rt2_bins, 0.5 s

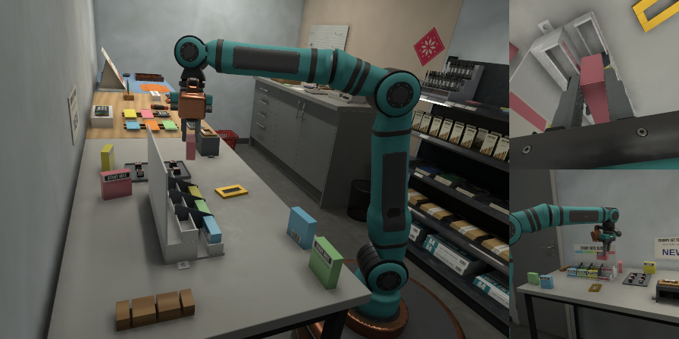R 698 -192 178, 2 17 -98, -99 13 0, 23. Base. Camera 832 675 453, -34 -86 -38, -94 32 11

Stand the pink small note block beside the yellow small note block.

0 133 125 94 128 126 157 212 128 128 128
